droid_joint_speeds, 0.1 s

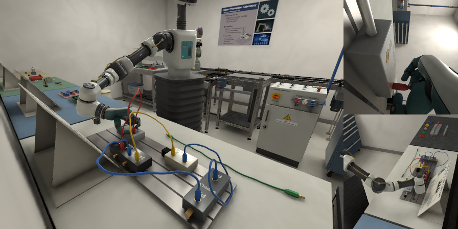R joints 12 60 56 129 -86 -154, 427 -496 60, 78 30 -55, -23 95 19, 14, tips 17 27 107, 17 68 108, 6 44 72, -10 40 66, -22 39 59. Torso joints 434. Base. Camera 1034 -638 385, -81 44 -38, 47 88 0

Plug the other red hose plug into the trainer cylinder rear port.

[0.00, 0.00, 0.00, 0.00, 0.00, 0.00, 0.87, -0.003, 0.012, 0.000, 0.000, 0.000, 0.000, 0.000, 0.000, 0.000, 0.000, 0.000, 0.000, 0.000, 0.000, 0.000, 0.000, 0.000, 0.000, 0.00]
